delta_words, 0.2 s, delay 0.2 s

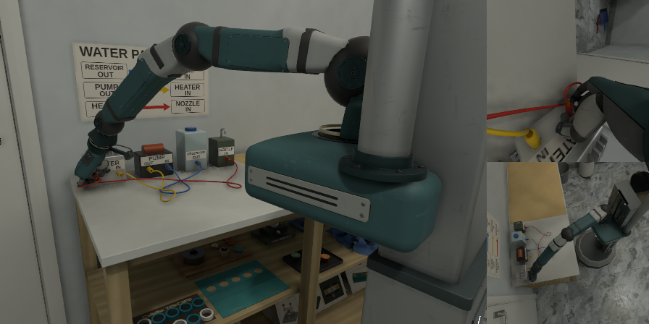R -461 311 952, -11 64 76, -73 47 -50, 7, tips 18 30 107, 18 62 107, 7 42 69. Base. Camera 338, 0 25 97, 100 -2 0

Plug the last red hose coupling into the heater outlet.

R right 8 up 22 near 24 ccw 1 open 9t499496500i498508500m499501505 B500500500
